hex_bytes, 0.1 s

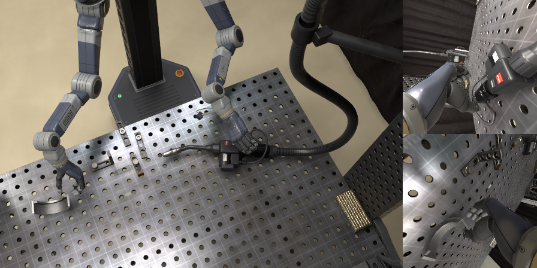R -447 1732 543, -28 71 -65, 85 50 18, 32, tips 15 23 125, 21 70 125, 4 71 125, -12 71 122, -28 73 110. L 219 1723 738, 66 75 -11, -10 23 97, 76, tips 15 -1 125, 21 -92 126, 4 -92 125, -12 -93 122, -28 -94 108. Camera 2668, 2 91 41, 100 -3 0

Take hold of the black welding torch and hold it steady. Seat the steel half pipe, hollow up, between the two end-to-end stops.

800800800800800800ABA800800800800800800800800800800800800800800800800800800800800800365800800800800800800800800800800800800800800800
